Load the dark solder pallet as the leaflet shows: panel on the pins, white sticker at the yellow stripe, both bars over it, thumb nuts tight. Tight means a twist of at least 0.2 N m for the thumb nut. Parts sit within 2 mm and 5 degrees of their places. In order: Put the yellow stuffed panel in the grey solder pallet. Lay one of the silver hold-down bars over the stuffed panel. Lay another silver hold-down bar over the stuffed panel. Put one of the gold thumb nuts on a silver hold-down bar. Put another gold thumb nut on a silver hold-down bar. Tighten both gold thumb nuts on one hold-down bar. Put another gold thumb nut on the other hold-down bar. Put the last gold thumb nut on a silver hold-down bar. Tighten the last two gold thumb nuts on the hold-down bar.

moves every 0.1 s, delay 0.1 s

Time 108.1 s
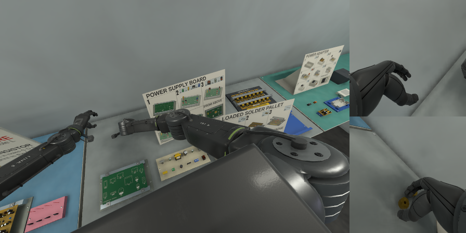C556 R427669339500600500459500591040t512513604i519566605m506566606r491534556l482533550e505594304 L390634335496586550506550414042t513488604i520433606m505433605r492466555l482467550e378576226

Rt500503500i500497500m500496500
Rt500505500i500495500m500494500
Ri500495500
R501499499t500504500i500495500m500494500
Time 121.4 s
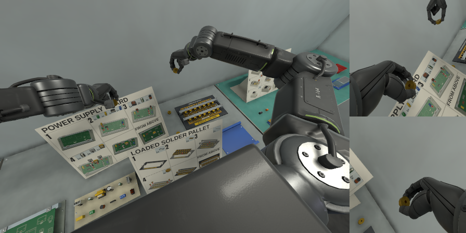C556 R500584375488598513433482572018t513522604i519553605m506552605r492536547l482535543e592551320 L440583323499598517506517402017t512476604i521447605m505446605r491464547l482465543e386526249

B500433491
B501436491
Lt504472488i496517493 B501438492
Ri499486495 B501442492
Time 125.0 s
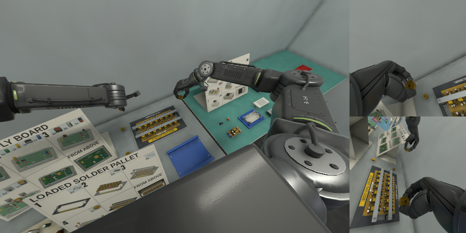C556 R507619362491600500401491505018t514523604i519554605m506552605r492536547l482535543e590562317 L433612338494600506570508429018t514477604i520447605m504446605r491464547l482465543e403533274

R500549495501473497500 L507547484499474498500e526529521
R500549495501473496500 L507547484499474498500t501471488i498518493e521536517
R500549495501473496500 L508548483499475498500e519539514
R500548496502474496500 L508548483499475498500
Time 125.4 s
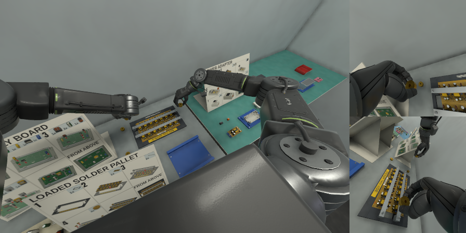C556 R507634361495600498403494477018t514523604i519554605m506552605r492536547l482535543e582570320 L436627334495600503587506451018t515477604i519447605m504447605r491464547l482465543e411540281

R500548495502474497500 L508548483499475497500
R500544496502476497500 L508547484499475497500e522538509
R500533496502482498500 L507546484499475497500t500472488m501511495e524535508
R500519497501489498500t501529488 L507543485500477498500e522532505
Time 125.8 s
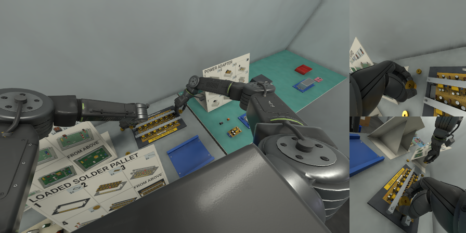C556 R508649360498600499413498451018t514523604i519554605m506552605r492536547l482535543e571578322 L438642329497600501597503476017t515477604i520447605m504447605r491464547l482465543e417553284

R500508498501495499500 L505532488500483498500e516526503
R500502498 L504519492500490499500
L501508495500495499500
hold
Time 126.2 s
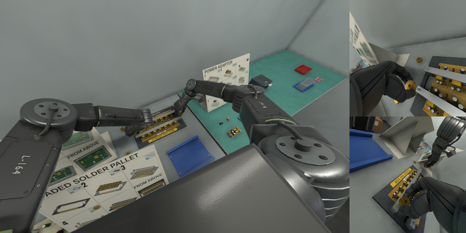C556 R508655360500600500418499443018t512523604i519554605m506553606r492536547l482535543e566580322 L440654325499600500600501497018t511477604i521447605m506445605r491464547l482465543e423561285

hold
Lt506472488m499512495
hold
hold
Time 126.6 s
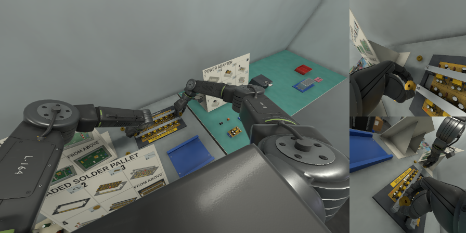C556 R508655360500600500418500443018t512523604i519554605m506553606r492536547l482535543e566580323 L441655325500600500600500499018t509477604i521447605m506445605r491464547l482465543e423562285

Lt507471488
hold
L499499499
hold
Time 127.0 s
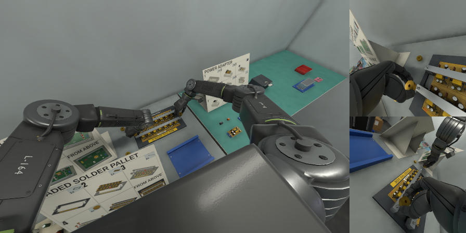C556 R508655360500600500418500443018t512523604i519554605m506553606r492536547l482535543e566580323 L440655325500600500600500499018t511477604i521447605m506445605r491464547l482465543e423562285

hold
R499504499 L498504501t507471488
R498509499 L496508502
R498511499 L496510501
